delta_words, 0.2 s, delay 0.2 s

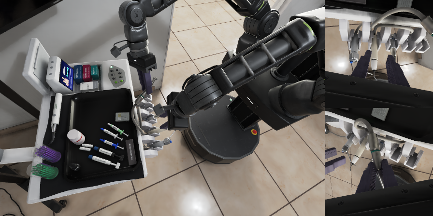R -11 514 368, 19 91 -38, -62 41 67, 16. L 56 534 242, -24 96 15, -6 -16 98, 34. Camera 1364, 8 87 49, 100 -10 0

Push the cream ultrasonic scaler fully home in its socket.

R right 9 down 5 away 2 cw 15 tipright 9 close 10 L right 10 down 10 near 1 tipnear 1 ccw 10 tipright 11
